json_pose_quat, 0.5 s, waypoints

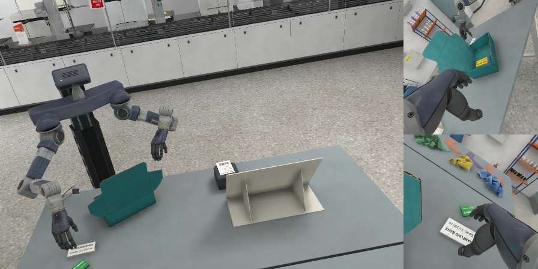R 644 -318 881, 7 17 -98, 92 -39 0, 82, tips 15 -2 124, 21 95 126, 4 95 125, -13 96 122, -28 96 106. L 458 235 965, 16 -2 -99, -43 90 -9, 71, tips 15 -3 124, 21 -90 125, 4 -90 125, -13 -90 122, -27 -92 108. Base. Camera 1915 -316 1932, -76 43 -50, 55 82 -14
{"right": {"position": [0.644, -0.318, 0.881], "rotation": [0.054, -0.829, -0.552, -0.076], "gripper": 0.082, "thumb": [0.015, -0.002, 0.124], "index": [0.021, 0.095, 0.126], "middle": [0.004, 0.095, 0.125], "ring": [-0.013, 0.096, 0.122], "little": [-0.028, 0.096, 0.106]}, "left": {"position": [0.458, 0.235, 0.965], "rotation": [0.077, -0.223, 0.971, -0.028], "gripper": 0.071, "thumb": [0.015, -0.003, 0.124], "index": [0.021, -0.090, 0.125], "middle": [0.004, -0.090, 0.125], "ring": [-0.013, -0.090, 0.122], "little": [-0.027, -0.092, 0.108]}, "base": [0.000, 0.000, 0.000]}

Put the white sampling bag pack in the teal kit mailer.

{"right": {"position": [0.651, -0.317, 0.856], "rotation": [0.051, -0.830, -0.551, -0.077], "little": [-0.028, 0.097, 0.107]}}
